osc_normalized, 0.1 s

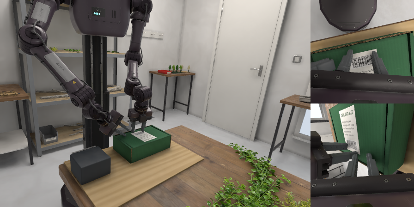R 359 33 102, -14 76 -64, 15 -62 -77, 20. L 344 108 94, -24 3 -97, 8 100 1, 42. Base. Camera 1177 -292 517, -82 49 -29, 49 87 7

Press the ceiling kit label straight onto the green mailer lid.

[0.003, -0.001, -0.001, 0.000, 0.000, 0.000, 0.64, 0.046, 0.008, 0.000, 0.000, 0.000, 0.000, 0.24, 0.000, 0.000, 0.000]
